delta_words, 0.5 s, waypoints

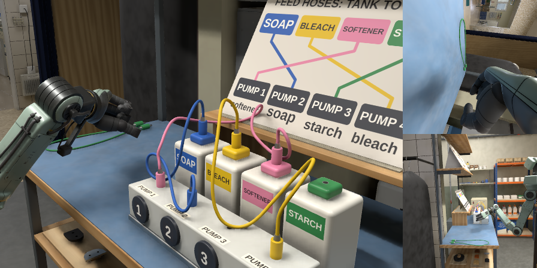R -161 325 995, 76 50 41, -44 -6 89, 14, tips 22 33 129, 23 79 131, 8 53 90, -14 48 80. Base. Camera 443, 0 32 95, 100 0 0

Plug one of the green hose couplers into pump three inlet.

R left 1 down 18 away 195 tipnear 3 ccw 5 tipleft 4 close 1t500499500i500500500m500500500r500500500 B500500500
